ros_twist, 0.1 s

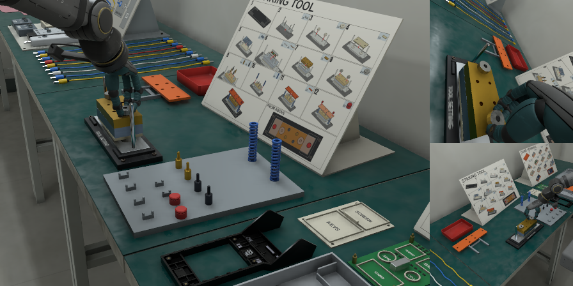R 434 5 88, 0 0 -100, 76 66 0, 18, tips 13 25 104, 19 56 105, 3 54 105. Base. Camera 176 -869 434, 42 81 -42, 89 -46 1

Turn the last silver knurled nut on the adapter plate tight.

twist: {linear: {x: -0.007, y: 0.007, z: -0.002}, angular: {x: -0.01, y: 0.05, z: -1.04}}
gripper: {position: 0.002}
thumb: {thumb_x: 0.003, thumb_y: 0.010, thumb_z: -0.001}
index: {index_x: 0.000, index_y: 0.000, index_z: 0.000}
middle: {middle_x: 0.000, middle_y: 0.000, middle_z: 0.000}
cmd_vel: {linear: {x: 0.000, y: 0.000}, angular: {z: 0.00}}
